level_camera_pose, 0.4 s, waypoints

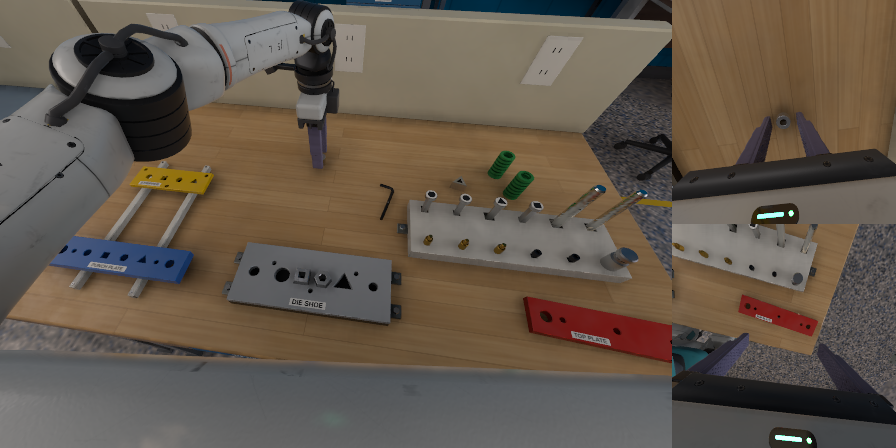R 468 248 62, 0 100 0, 100 0 -4, 128. L -39 425 485, 0 100 0, 14 0 99, 46. Camera 448, 0 83 56, 100 0 0
R617562266500600500600500496128 L490606371500600500514500599046

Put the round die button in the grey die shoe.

R617562266500600500600500497128 L490606371501600500514500599006
